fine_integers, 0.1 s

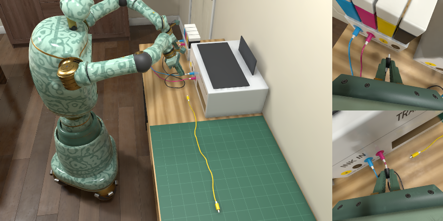R 633 -40 930, 46 -17 -87, -33 -94 1, 12. L 655 224 929, 48 10 -87, 21 -98 0, 12. Base. Camera 339 -1358 1935, 11 71 -69, 99 -16 0
63347,-3994,93018,29094,-4970,7612,1204,65502,22412,92867,-29719,-3085,-7729,1201,0,0,0

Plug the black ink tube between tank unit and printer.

65206,898,91230,29882,-2396,7984,10,66368,22279,91173,-30144,-958,-8001,33,4,-2,-2
